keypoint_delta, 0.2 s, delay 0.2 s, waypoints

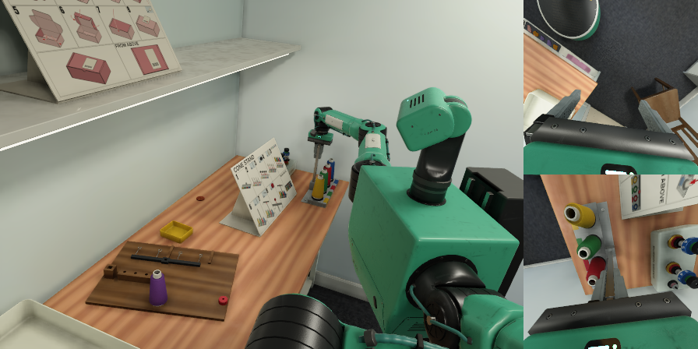R 329 694 1695, 1 100 2, -93 0 38, 12. L 43 453 196, 0 100 0, 8 0 -100, 110. Base. Camera 881, 4 43 90, 100 -8 0

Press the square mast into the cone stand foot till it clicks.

R501497501509501496491501504 L500501499501499500501499500 B500500500
